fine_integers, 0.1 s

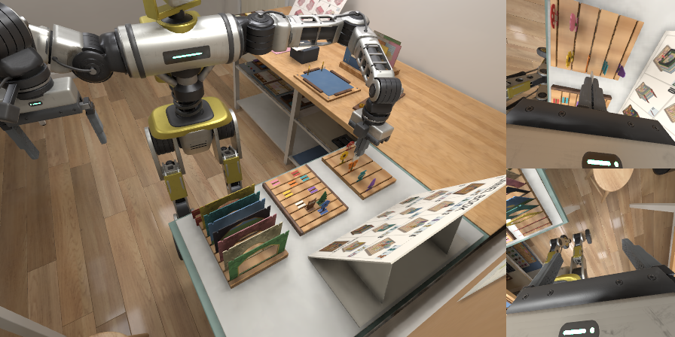R 298 -286 340, 0 0 -100, 0 -100 0, 110. L 367 432 134, 0 0 -100, 99 13 0, 1. Base. Camera 795 -110 700, -62 27 -73, 38 92 2
29809,-28572,33966,-31410,10,-7,11000,36721,43225,13421,-20708,-23609,-10,81,0,0,0

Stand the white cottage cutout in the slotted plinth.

29812,-28570,33970,-31406,9,-11,11000,37846,38149,13083,-20714,-23617,34,0,-24,1,0
